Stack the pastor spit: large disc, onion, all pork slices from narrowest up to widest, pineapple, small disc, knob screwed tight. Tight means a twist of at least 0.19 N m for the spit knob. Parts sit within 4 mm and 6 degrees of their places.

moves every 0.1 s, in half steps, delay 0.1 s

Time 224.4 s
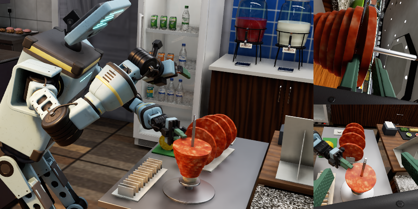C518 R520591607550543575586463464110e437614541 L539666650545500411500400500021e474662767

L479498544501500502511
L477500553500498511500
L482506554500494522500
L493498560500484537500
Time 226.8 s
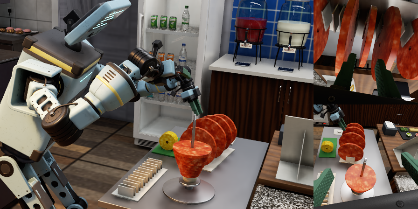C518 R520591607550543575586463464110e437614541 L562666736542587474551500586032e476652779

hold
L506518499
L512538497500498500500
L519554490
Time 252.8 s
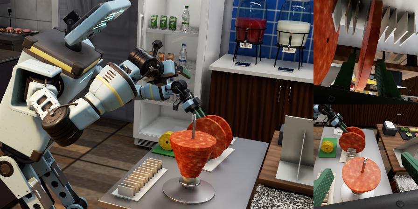C518 R520591607550543575586463464110e437614541 L571678745561571464551500586032e465657787

L498500501500500500468
L500502500
hold
hold
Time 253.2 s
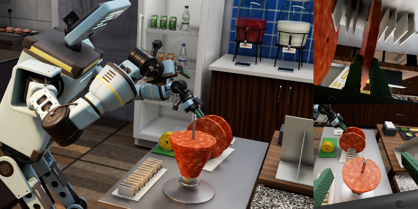C518 R520591607550543575586463464110e437614541 L570679745561571464551500586013e465657787

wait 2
L500472500
L500440500
L504414498
L503414497501502491500
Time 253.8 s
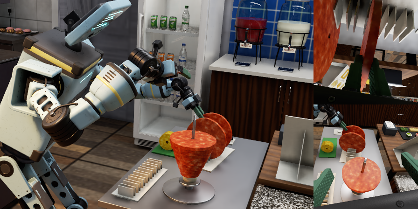C518 R521591608550543575586463464110e437614541 L570673745560572465551500586013e467655788

L504422483508512477500
L504432468516522465500
L496438445519532457500
L491434428519536453500
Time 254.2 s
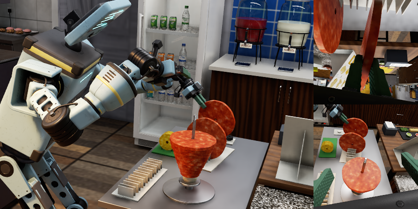C518 R520591608550543575586463464110e437614541 L571657741566566464557487581013e469651789

L482438416521538452500
L478438412521538452500
L471442406519538453500
L467444401518538451500
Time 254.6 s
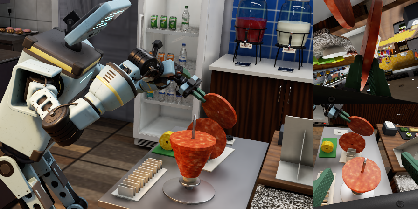C518 R520591607550543575586463464110e437614541 L568643724575547453566453558013e469651789

L461446397518538451500
L456450397516538450500
L451456395516538450500
L447462392516536450500
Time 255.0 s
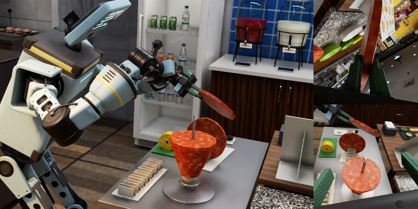C518 R520591607550543575586463464110e437614541 L560632702573528437556423531013e471652785

L444466389513536449500
L440476384510536448500
L440490384509534450500
L442504390509530455500
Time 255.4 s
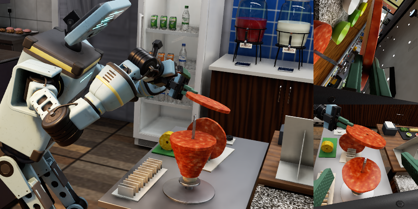C518 R520591608550543575586463464110e437614541 L548625677560510421527404509013e476653779

L453514409507522465500
L467516433503516477500
L482512464500508489500
L493502490498502496500
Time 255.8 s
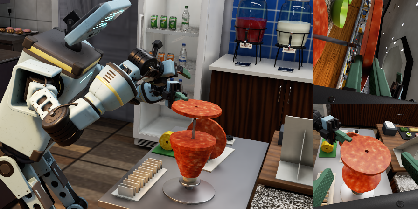C518 R520591607550543575586463464110e437614541 L537627656546502411502400499013e479653771

hold
hold
hold
L501498502495500498500
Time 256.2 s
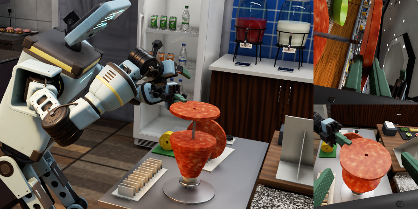C518 R520591607550543575586463464110e437614541 L537628655545501411501400499013e480654770

L503504501
L503514501
L503524501
L501530502
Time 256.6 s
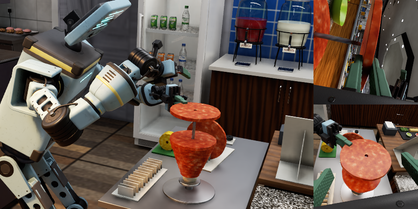C518 R520591607550543575586463464110e437614541 L537630655545500411500400500013e479654770

L500536500
L500542500
L500554500
L498566501
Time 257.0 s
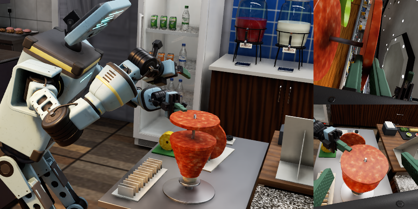C518 R520591607550543575586463464110e437614541 L537639655545500411500400500013e477657771

L498564501
L498552501
L500530500500500500514
L500512500500500500507
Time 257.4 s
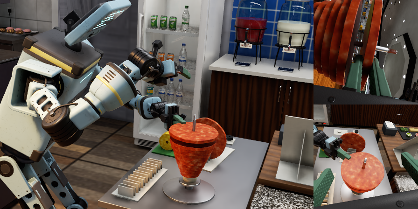C518 R520591607550543575586463464110e437614541 L537652655545500411500400500013e474660772

hold
hold
hold
hold
L489500520
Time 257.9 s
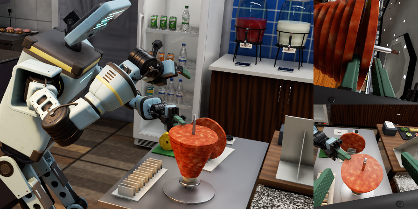C518 R520591607550543575586463464110e437614541 L537653655545500411500400500020e474660772

L480500539500500500512
L481500547498498505500
L487500547497494514500
L497506549497486529500
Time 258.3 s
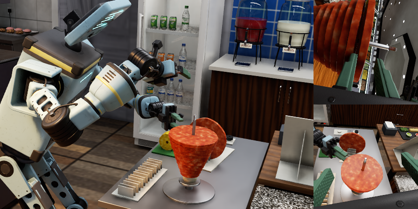C518 R520591607550543575586463464110e437614541 L534653662546500411502400501032e470661777

L510510554494478542500e450544504
L518510562490474548500
L522510567488472549500
L522512567486470549500
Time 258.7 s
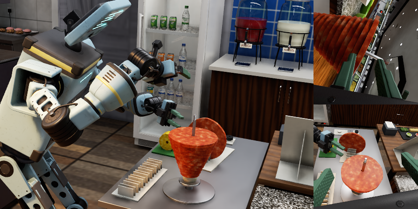C518 R520591607550543575586463464110e437614541 L536654674557511418529405508032e460668780

L523512569487468551500
L522510567484470550500
L522510567484470548500
L520510568485468548500
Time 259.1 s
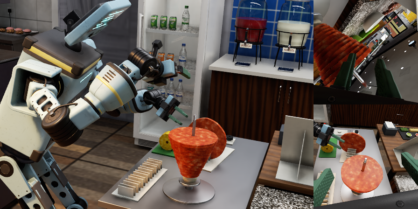C518 R520591607550543575586463464110e437614541 L541657690567526430559424528032e454673778

L520510568486468549500
L520512568486468549500
L519514570485466548500
L516516569485464548500
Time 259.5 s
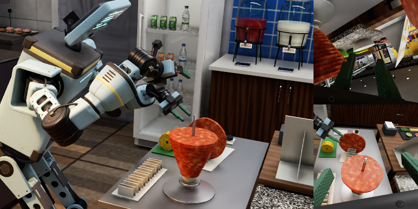C518 R520591607550543575586463464110e437614541 L545660705568544442573454551032e454673778

L518518568487464547500
L518522568488462542500
L517526566490460537500
L515522556491464530500
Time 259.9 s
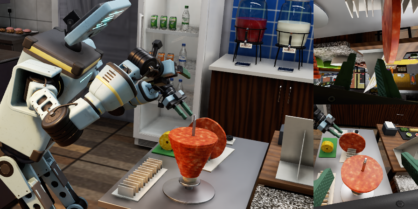C518 R520591607550543575586463464110e437614541 L548664720564562454566486574032e457671778

L512516543494470522500
L505512522498484512500
L502504506
hold
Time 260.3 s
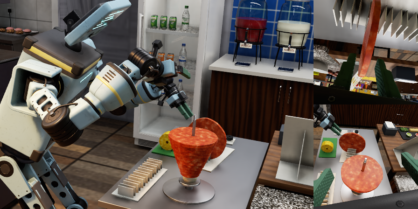C518 R520591607550543575586463464110e437614541 L551668729561571464550500586032e459670778

hold
L508510499
L516522497500498500500
L523530492
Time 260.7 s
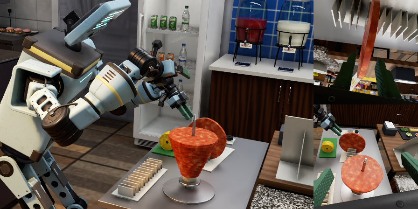C518 R520591607550543575586463464110e437614541 L552670729561571465550500587032e459670777

L527532486
L525528487
L519524490
L510514493
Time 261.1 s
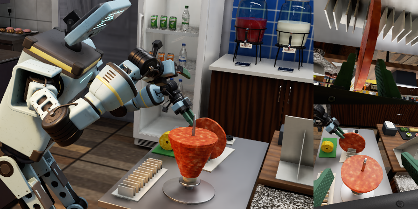C518 R520591607550543575586463464110e437614541 L557676726561571465550500587032e460671774

hold
hold
L500500500500500500468
hold
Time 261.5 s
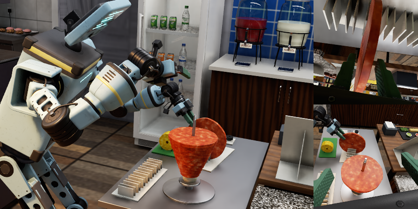C518 R520591607550543575586463464110e437614541 L558677726561571465550500587031e461672773

hold
hold
hold
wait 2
L500472500
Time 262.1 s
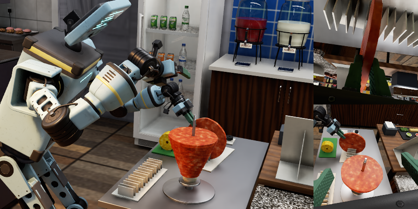C518 R520591607550543575586463464110e437614541 L558677725561571465550500587013e461672773

L500442500
L502416499e530476498
L499414498499504492500e525478498
L499422487502518480500
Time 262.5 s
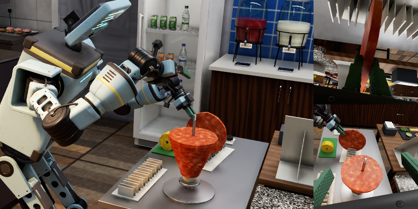C518 R520591608550543575586463464110e437614541 L558668726560572465550501587013e465668773

L496436476506532467500
L491440458506538458500
L485440445506538452500
L481442436507536449500
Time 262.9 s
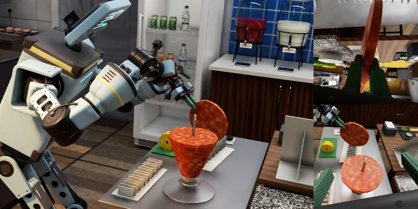C518 R520591608550543575586463464110e437614541 L557653721566560455565485574013e467665775

L478442429509536449500
L476444423510534448500
L475448421512532447500
L473450420513532449500e506506484
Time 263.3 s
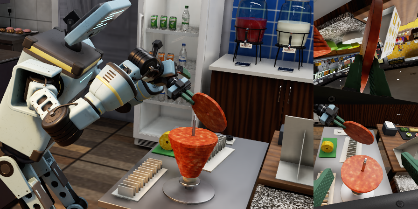C518 R520591608550543575586463464110e437614541 L553640705570538440571453553013e465666776

L472452419515530448500e512500482
L469456417517530447500e516494487
L469460417517530447500
L469466417517530449500
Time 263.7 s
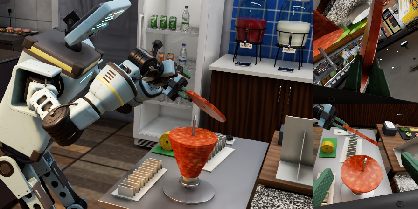C518 R520591607550543575586463464110e437614541 L547630687566520427556422529013e468666772

L469472417517528449500
L471484417515526448500
L471496417513526449500
L476510428510520457500
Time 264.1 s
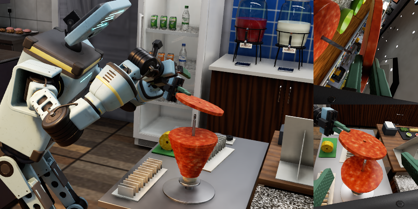C518 R520591607550543575586463464110e437614541 L540625668554508416525404507013e474662769

L483518444506512467500
L492514471500506480500
L499504492499502492500
hold
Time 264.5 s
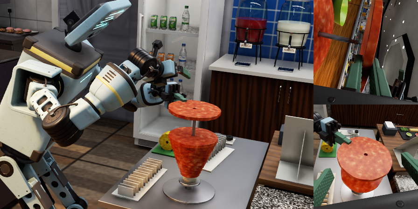C518 R520591607550543575586463464110e437614541 L536627656545501411501400499013e476661766

hold
L498496501
hold
L503504501
L504518500
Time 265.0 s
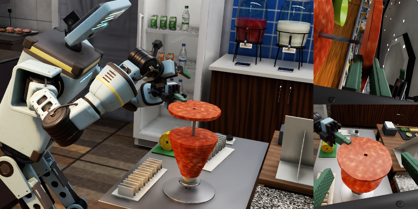C518 R520591607550543575586463464110e437614541 L536628656545501411500400499013e476660766

L504532500
L502540499496500500500
L500548500
L498560501
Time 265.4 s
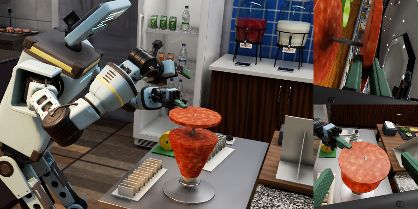C518 R520591607550543575586463464110e437614541 L537636656545501411500400500013e475662767

L498564501
L500556500
L501538502500500500514
L498516501500500500507
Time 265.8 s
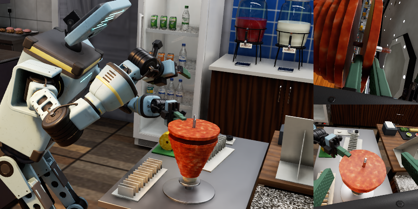C518 R520591607550543575586463464110e437614541 L537649656545501411501400499013e471665769

hold
hold
hold
hold
L490498522
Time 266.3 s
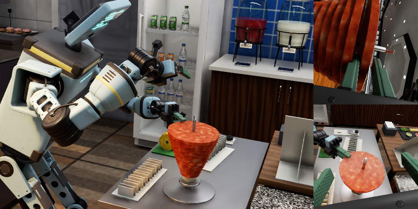C518 R520591607550543575586463464110e437614541 L537650656545501411501400499020e471665769

L479500544500500500540
L476506562505500507540
L479516572514500518540
L486532589524500531540
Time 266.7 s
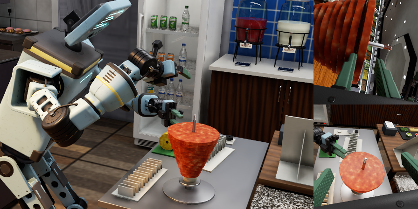C518 R520591607550543575586463464110e437614541 L534650664545503411503400498037e467664777

L491546606531498541540
L492550619530498544540e482420590
L492550625530498544530
L495548626530496544500
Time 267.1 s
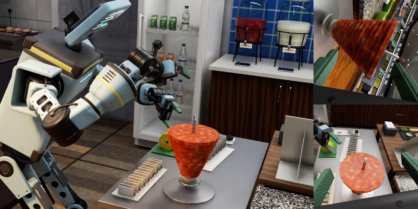C518 R520591607550543575586463464110e437614541 L531659686541532415530407479095e463651795

L494546624527496543500
L492546625525498544500
L492546625522498543500
L492546625519498544500
